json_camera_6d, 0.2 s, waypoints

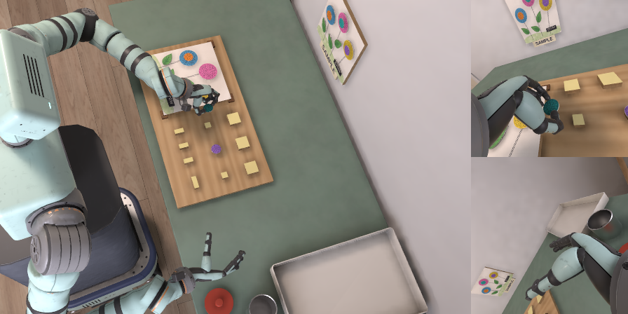R -25 220 1277, 41 -85 33, 81 51 29, 81, tips 13 -10 103, 18 89 104, 3 90 105. L -81 -147 1577, 21 63 75, -73 61 -31, 15, tips 14 -19 90, 14 -57 92, 5 -37 58. Base. Camera 1465, 9 -37 -92
{"right": {"position": [-0.025, 0.220, 1.277], "rotation": [0.414, -0.144, -0.899, 0.811, 0.507, 0.292], "gripper": 0.081, "thumb": [0.013, -0.010, 0.103], "index": [0.018, 0.089, 0.104], "middle": [0.003, 0.090, 0.105]}, "left": {"position": [-0.081, -0.147, 1.577], "rotation": [0.656, 0.478, -0.584, -0.725, 0.613, -0.313], "gripper": 0.015, "thumb": [0.014, -0.019, 0.090], "index": [0.014, -0.057, 0.092], "middle": [0.005, -0.037, 0.058]}, "base": [0.000, 0.000, 0.000]}

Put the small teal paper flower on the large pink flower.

{"right": {"position": [-0.025, 0.220, 1.277], "rotation": [0.412, -0.144, -0.900, 0.812, 0.507, 0.291], "gripper": 0.081, "thumb": [0.013, -0.010, 0.103], "index": [0.018, 0.089, 0.104], "middle": [0.003, 0.090, 0.105]}, "left": {"position": [-0.081, -0.181, 1.587], "rotation": [0.657, 0.477, -0.583, -0.724, 0.613, -0.315], "gripper": 0.013, "thumb": [0.014, -0.020, 0.090], "index": [0.015, -0.055, 0.091], "middle": [0.005, -0.037, 0.059]}, "base": [0.000, 0.000, 0.000]}
